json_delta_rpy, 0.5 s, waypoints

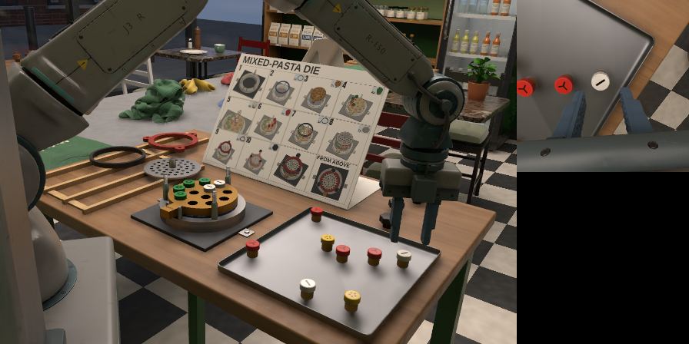R 65 -588 67, 0 0 -100, -38 -92 0, 38. Base. Camera -528 -142 437, 89 -28 -36, -29 -96 3

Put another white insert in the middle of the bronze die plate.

{"arm": {"position": {"x": 7.8, "y": -0.7, "z": -34.7}, "rotation": {"roll": 0.0, "pitch": 0.0, "yaw": 0.5}}}
